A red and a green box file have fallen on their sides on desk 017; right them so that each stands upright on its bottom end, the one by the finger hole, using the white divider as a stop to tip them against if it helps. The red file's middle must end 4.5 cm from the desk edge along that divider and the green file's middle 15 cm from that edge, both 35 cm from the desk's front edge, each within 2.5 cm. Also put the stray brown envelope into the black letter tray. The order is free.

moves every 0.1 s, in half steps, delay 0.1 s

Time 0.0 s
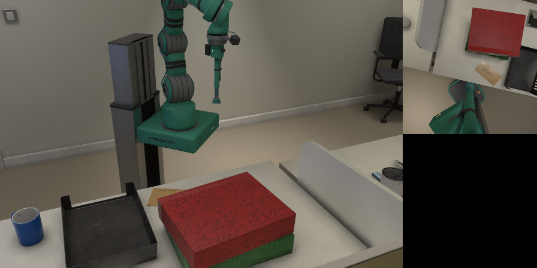C527 R512619545500600498428498430040e473540635

hold
R495512497498498500500
R486530490494494499500
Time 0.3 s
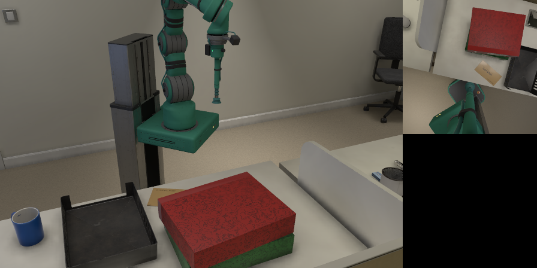C527 R512619545500600497429498430040e473540635

R477550486488492497500
R470564480482490498500
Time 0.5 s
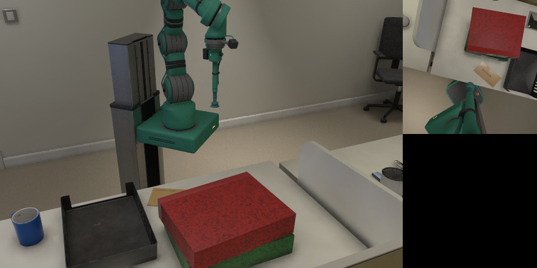C527 R510624544501600495430497428040e473540636

R464578479478488497500
R461586476476486498500
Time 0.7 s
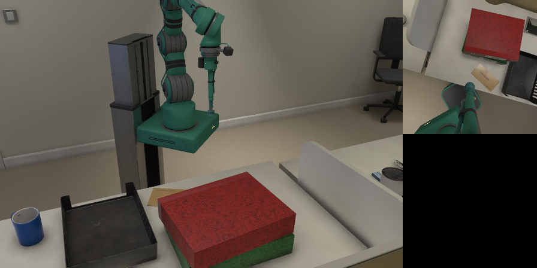C527 R507632542502599488433493426040e472541639

R459590473476486498500
R459594473478484499500
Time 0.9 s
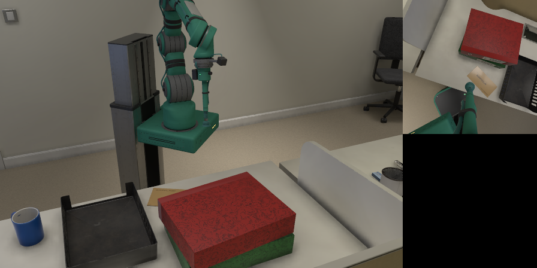C527 R502642539504598480437487423040e471542642

R457594473481484501500
R457594473487484503500
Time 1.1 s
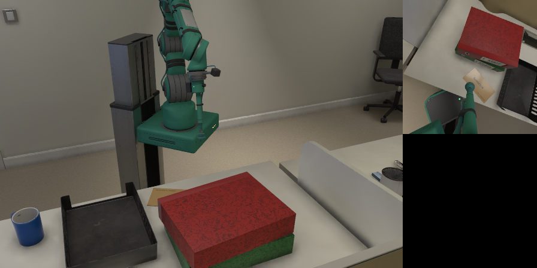C527 R498652536506596473442482421040e471544644

R457594473495484505500
R455596472500484506500
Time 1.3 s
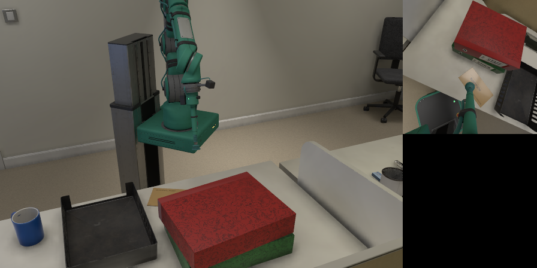C527 R493663533507595470447478418040e472545641

R457594473504484507500
R457592473509484506500
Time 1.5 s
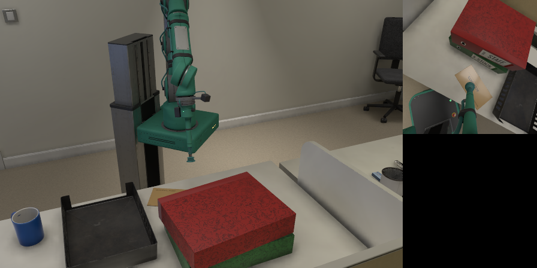C527 R488673530507596472453479414040e474546633

R461586474511486507500
R465580477511488507500
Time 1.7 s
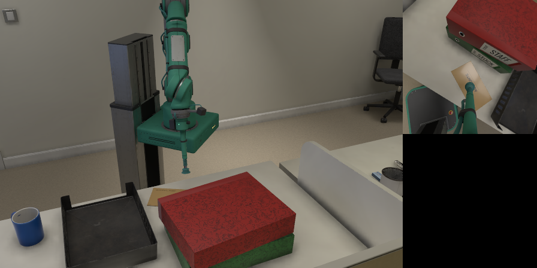C527 R484683527506597477459482411040e474548622

R470568480507490506500
R475556485505492503500
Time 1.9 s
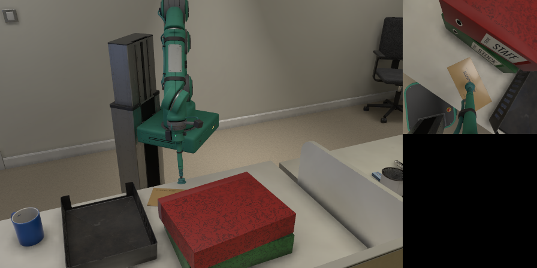C527 R480692525505598481463485408040e474550612

R484534490501494502500
hold
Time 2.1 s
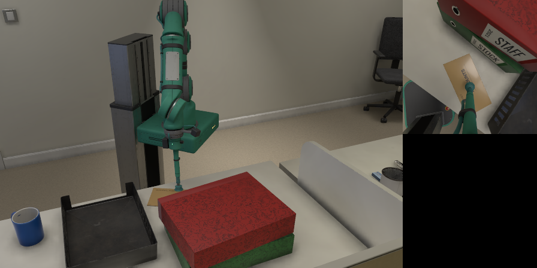C527 R477697523505599484466486407040e474553605

hold
hold
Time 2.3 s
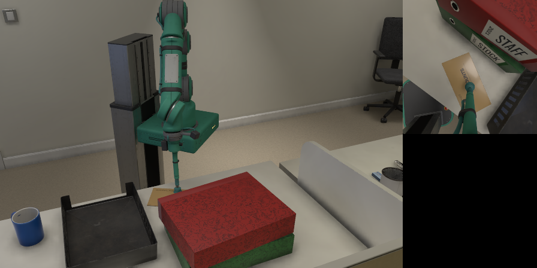C527 R477698523505598483466486407040e474554603

hold
hold
hold
